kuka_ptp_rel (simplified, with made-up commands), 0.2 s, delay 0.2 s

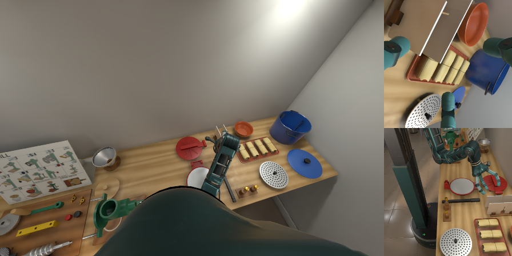R joints 41 14 111 15 -111 36, 450 -312 169, 47 -58 -66, 4 -74 67, 90, tips 0 -56 153, 45 26 153, -45 26 153. Torso joints 785. Base. Camera 103 -16 823, 60 -13 -79, -22 -98 0

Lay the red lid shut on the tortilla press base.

PTP_REL {A1 -3.53, A2 -1.09, A3 -0.47, A4 -6.07, A5 0.15, A6 -12.85}
GRIP(78.7)
SET_thumb({thumb_x 0.0, thumb_y 1.4, thumb_z 0.8})
SET_index({index_x 6.1, index_y 3.3, index_z 1.2})
SET_middle({middle_x -6.1, middle_y 3.3, middle_z 1.2})
